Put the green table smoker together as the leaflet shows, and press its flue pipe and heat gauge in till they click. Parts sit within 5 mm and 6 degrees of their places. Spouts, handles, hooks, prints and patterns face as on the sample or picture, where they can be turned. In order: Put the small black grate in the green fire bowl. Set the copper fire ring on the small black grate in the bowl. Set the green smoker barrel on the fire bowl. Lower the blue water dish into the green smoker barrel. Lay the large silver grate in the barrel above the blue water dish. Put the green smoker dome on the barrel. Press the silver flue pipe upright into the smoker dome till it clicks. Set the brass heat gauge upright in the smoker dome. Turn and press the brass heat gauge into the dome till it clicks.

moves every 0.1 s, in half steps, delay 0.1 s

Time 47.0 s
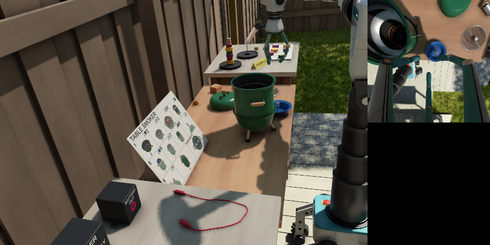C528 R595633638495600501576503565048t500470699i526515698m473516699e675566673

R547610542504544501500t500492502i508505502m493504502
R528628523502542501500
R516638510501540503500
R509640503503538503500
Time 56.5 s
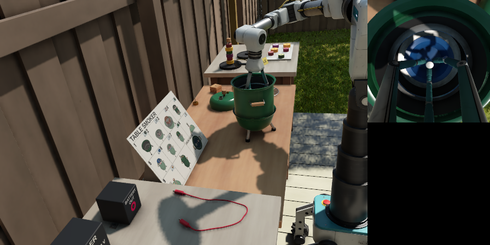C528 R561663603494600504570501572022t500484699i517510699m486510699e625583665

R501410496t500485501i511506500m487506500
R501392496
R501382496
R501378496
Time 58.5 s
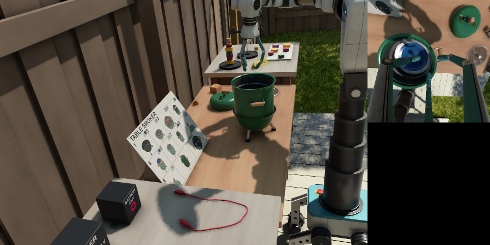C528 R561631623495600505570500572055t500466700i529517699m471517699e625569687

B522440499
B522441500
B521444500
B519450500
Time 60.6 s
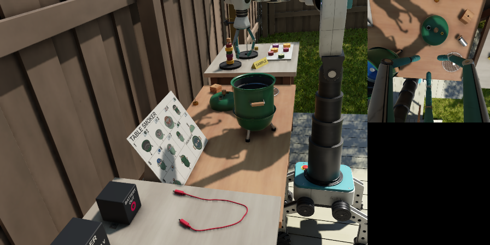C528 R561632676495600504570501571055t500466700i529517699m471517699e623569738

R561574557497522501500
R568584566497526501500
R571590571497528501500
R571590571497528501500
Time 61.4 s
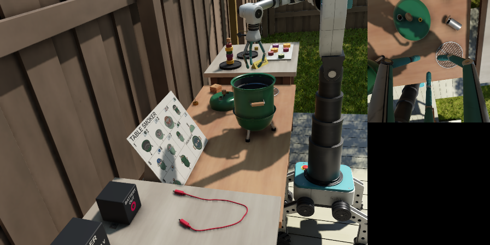C528 R580657696494600503587504550055t500466700i529517699m471517699e655575745

R572592574497528503500
R574592572497528501500
R572592572497528501500
R566594565497526501500
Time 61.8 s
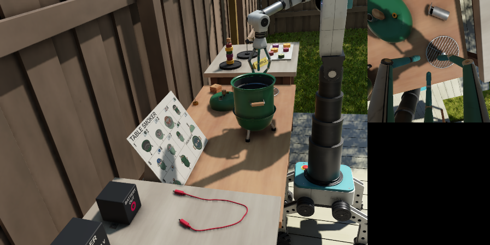C528 R591672708494600502593505535055t500466700i529517699m471517699e671574745

R554596557499522502500
R539588541499516502500
R523574525
R511546510
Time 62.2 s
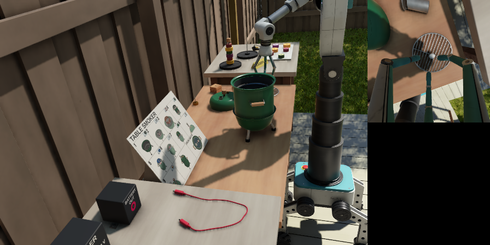C528 R600688718494600501597506523055t500466700i529517699m471517699e678574744

R504524501
R503506499502502501500
R501500498
hold
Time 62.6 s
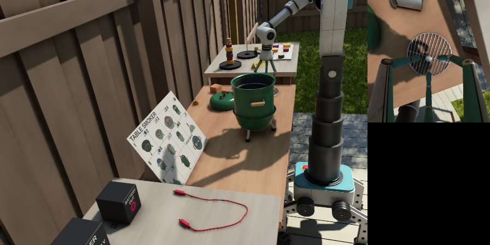C528 R601694719493600501598506521055t500466700i529517699m471517699e678575744

hold
R499514497t500503500i498499500m502499500
R497530497t500509500i493496500m507496500
R497542497t500503500i499499500m501499500
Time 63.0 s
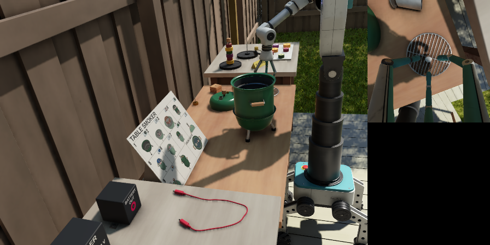C528 R601694719493600502598506521054t500467700i529517699m471517699e677576744

R497546497t500508498i490494498m510494498
R497544497t500503500i498499500m502499500e480514502
R499540496t500504501i497498501m503498501e478512501
R499526497t500502500i497498500m503498500
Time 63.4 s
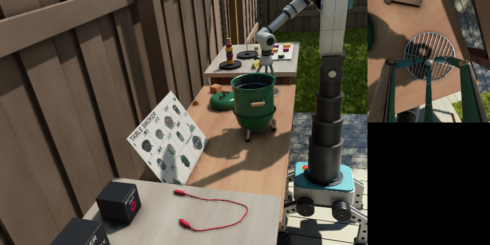C528 R600702719493600501598506521036t500476699i521512699m479512699e674579744

R501514498500500500500t500514495i482489494m518490494
R501504498t500502499i498499499m502499499
Rt500496502i504503502m495503502
Rt500494503i506504503m494504503
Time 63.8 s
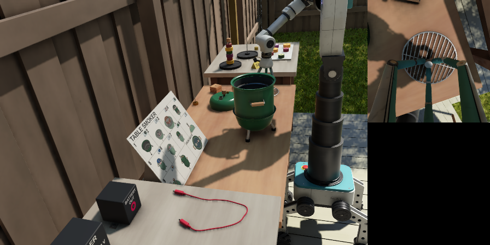C528 R600705719493600501598506521023t500482698i515508698m485508697e672580745

Rt500498501i503502501
Rt500503500i498499500m502499500
Rt500509500i492495500m507496500
Rt500502499i497498499m503498499
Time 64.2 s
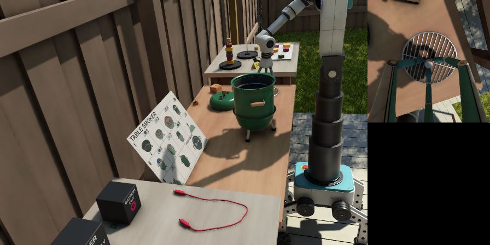C528 R600705719493600501598506521028t500480700i518510700m482510700e672580745

Rt500509497i489493496m512493496
Rt500501500i499500500m504498500
Rt500501500i497499499m502499499
Rt500509497i487493495m513493495
Rt500514495i481489492m518490492
R501492496
R501470496
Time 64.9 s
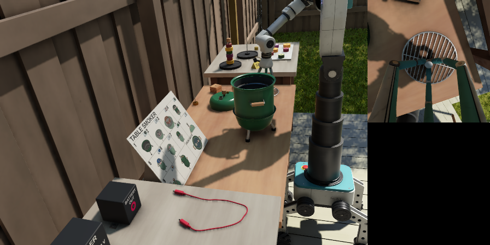C528 R600705719493600501598506521017t500485698i513508699m487507698e672580744

R499440491i482489493m518490493
R493410478499502502500t500515494i479488491m521489491
R489390458498506499500t500517493i476486489m523487489
R481384434498510499500t500518493i474485488m525486489
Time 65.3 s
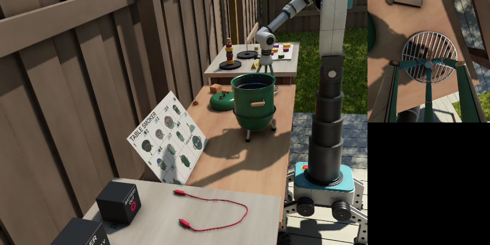C528 R600701719493600501598506521017t500485698i513507699m487507698e674577745

R473384414500512500500
R469388400500514500500
R469388394501514498500
R467388393501514498500
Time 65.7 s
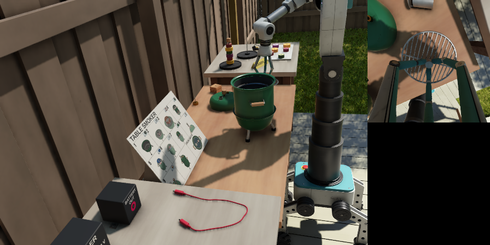C528 R596681707493600501599507514016t500486698i513508699m487507698e673575745

R467388393499514497500
R465388393499514497500e413502501
R467388393498514499500e402498496
R467390393500514500500e391494492
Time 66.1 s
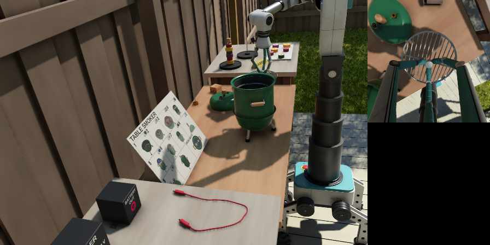C528 R590664690494600501600506506016t500486698i513508699m487507698e661577745

R467390393501516498500e378490485
R467390393501516498500
R466392391501516498500
R464398386500514500500
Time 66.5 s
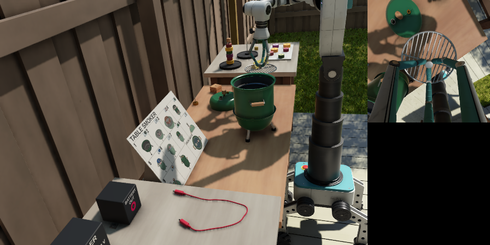C528 R585647674495600502600505498016t500486698i513508699m487507698e641576743

R462408379500514500500
R461426370500516500500
R459444363501516498500e348480413
R456464358501516498500e355484401
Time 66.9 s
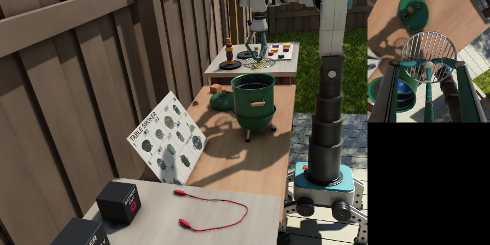C528 R578633655495600502599505490016t500486698i513508699m487507698e615573734

R454478353498516499500t500517494m526487488e368488393
R455488351498514499500e381476386
R455492351498514499500e394462385
R455494355500514500500e405464382
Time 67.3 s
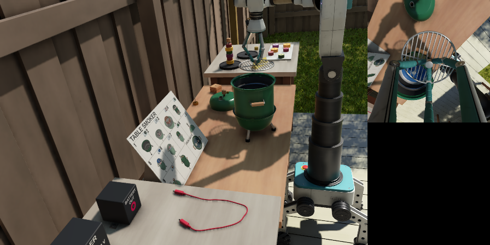C528 R571629633496600502598504481016t500486698i513508699m488508698e592570716

R458496360499514502500
R464496379499512502500
R470496403499510502500
R483496439
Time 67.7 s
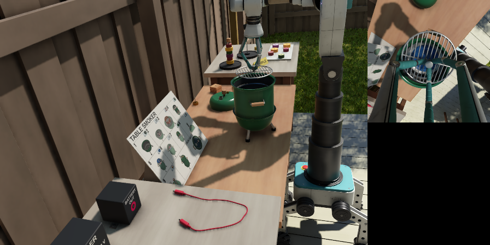C528 R564629611497600503596504474016t500486698i513508699m488508698e577565696

R492496468
hold
hold
hold
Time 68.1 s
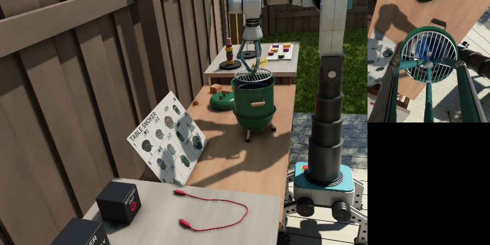C528 R561629604497600503596504471016t500486698i513508699m488508698e574565689

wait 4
Rt500516494i473485487
R503498497
hold
hold
R499520496501502496500
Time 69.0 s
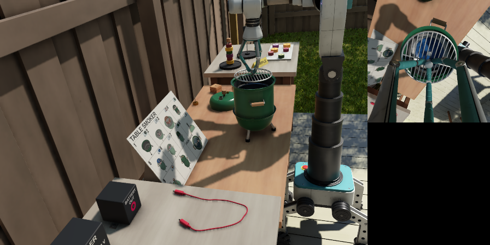C528 R561629604496600502596504471016t500486698i513508699m488508698e574565689

R497544497500504494500
R497560497500504494500
R499562497
R501554496
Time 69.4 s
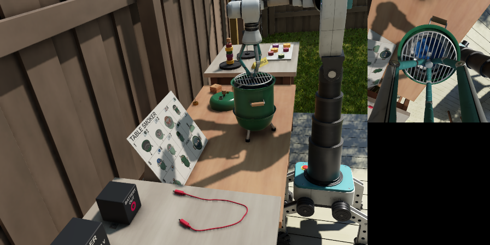C528 R561634603499600502595502470016t500486698i513508699m488508698e574569689

R501548496
R503544497
R501540498
R503526497
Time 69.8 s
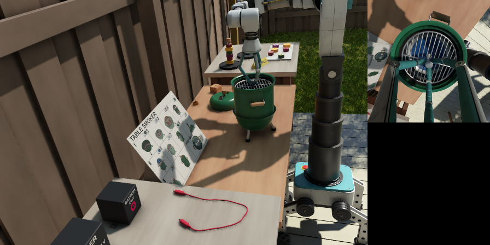C528 R561642603500600503595501470016t500486698i513508699m488508698e574574689

hold
hold
hold
R501500498t500508498i486492495m513493495
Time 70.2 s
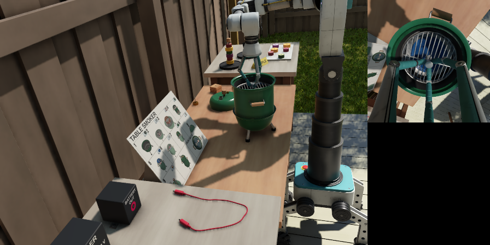C528 R561647603499600502595501469016t500486698i513508698m488508698e574576689

Rt500499500i500500501m500500501
Ri501500500m499500500
Rt500499500i501501500m499501500
Rt500499500i501501499m499501499
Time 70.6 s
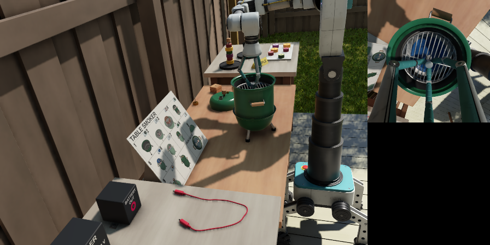C528 R561647603499600502595501470020t500484698i515508699m486508699e574576689

R501494498t500498500i502501500m498501500
R501472496t500490500i508504500m491505500
R500444500t500484501i513507501m487507501
R498422518502494501500t500485501i513507500m487507500
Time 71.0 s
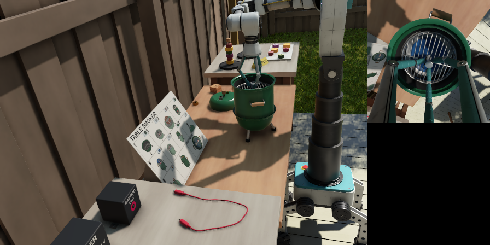C528 R561646603500600502595501469028t500480698i518511699m482511699e574575689

R492416542503488503500t500491501i508505500m492504500
R484434577507478505500m496502500
R480462605508470507500
R475482627508466507500t500499500
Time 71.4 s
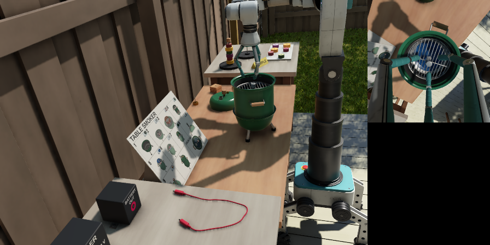C528 R560634609498600504597503475058t500465699i531518699m469518699e576568694

R474494635509462510500
R471496638509462510500
R473500637509460510500
R472510636509460510500
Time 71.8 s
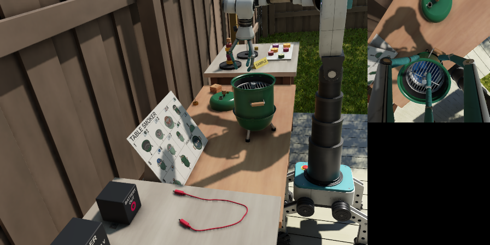C528 R555632630492599507600508494059t500464699i531518699m469518699e586565710

R474524635509460510500
R474542631511460510500
R476558623511460510500
R478574613511458510500e589522561
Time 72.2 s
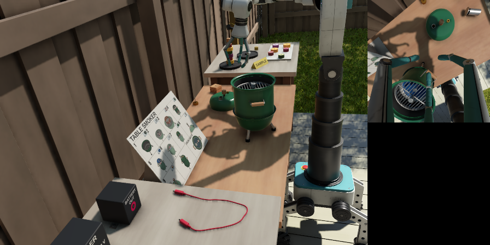C528 R550636652485599509598513516059t500464699i531518699m469518699e601566725

R480588607511460510500
R482596602509460510500
R482600600509460510500
R483602598509460510500
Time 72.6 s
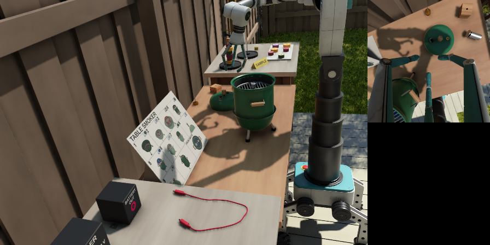C528 R545648670478597510591517538059t500464699i531518699m469518699e614570734

R482602595509462510500
R482604589509466510500
R479604578507470509500
R480594559506478506500e527526507
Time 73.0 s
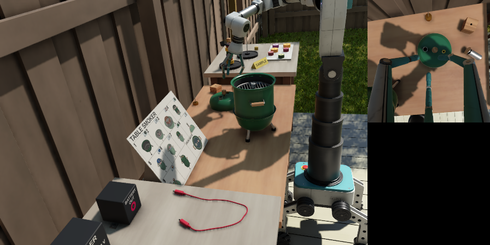C528 R542665686472595509580518557059t500464699i531518699m469518699e625576738

R481576538
R487548519
hold
R498508499500498500500
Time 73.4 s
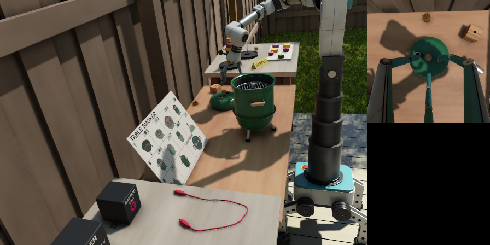C528 R539678694469595509574519565059t500464699i531518699m469518699e628580739

hold
hold
R501498496
R501500496t500502500i498499500m502499500
